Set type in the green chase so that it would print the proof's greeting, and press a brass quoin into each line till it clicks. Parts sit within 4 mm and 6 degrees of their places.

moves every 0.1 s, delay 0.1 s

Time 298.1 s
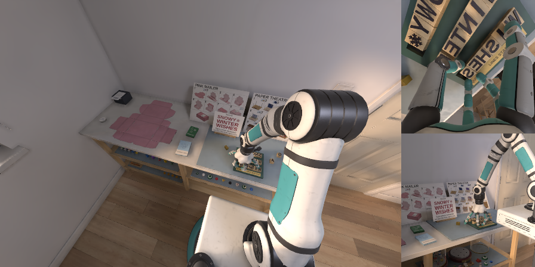C552 R565699344508600497445502417035t500475647i596469642m515521647r486521646l404469642e557547295

R501500500i513496491m500500499r499500500l488496491
Ri511497492l489496491
Ri506498495l495498496
Ri504499496l493498493
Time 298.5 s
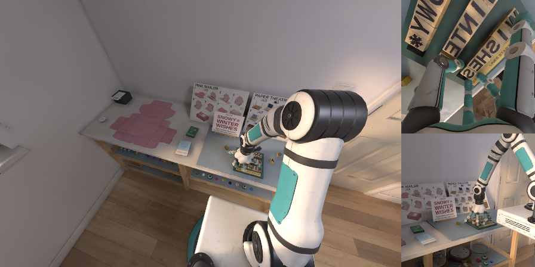C552 R565699344508600497445502417037t500474647i608465634m516522646r485521646l394465635e557548296

R500499499i503499497
Ri503499497l496499496
R500497499m500499500
R500493499
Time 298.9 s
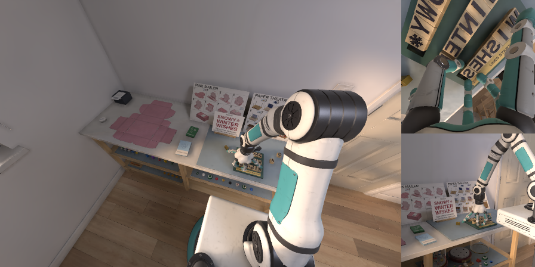C552 R565699344508600497445502417037t500474647i609465633m516522646r485521646l388464629e557548296

R501487503i504499496
R502482510501499502500
R505484518501498504500
R508491525502497505500
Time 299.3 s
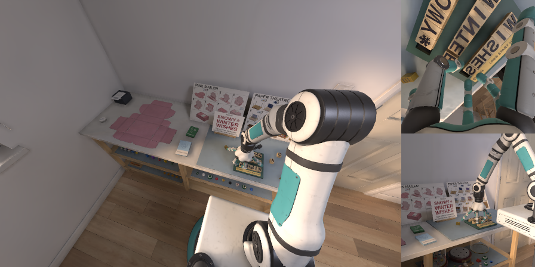C552 R565694346507600498445502416036t500474647i610464632m516521646r485521646l387463629e557546293

R508498525502497505500
R506502517
R503502507501499502500
R501500502
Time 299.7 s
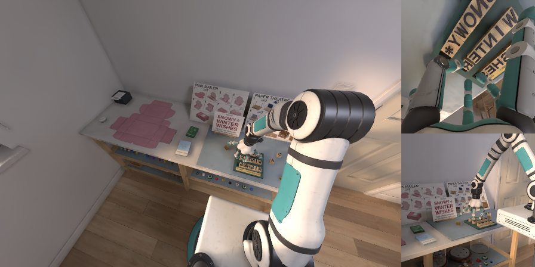C552 R567693356501600499448500415036t500474647i610465631m516521646r485521646l387463629e559548296

R501500499
hold
hold
hold
